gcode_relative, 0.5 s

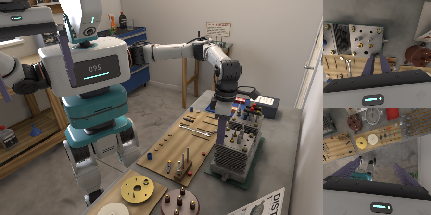R 420 -200 461, 0 0 -100, 0 -100 0, 128. L 555 287 163, 0 0 -100, 59 -80 0, 21. Base. Camera 953 -205 652, -73 46 -50, 55 83 -5

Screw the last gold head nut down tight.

T2 G91 G1 X0.0 Y-0.1 Z0.0 A0.2 B0.0 C61.9 S20.9
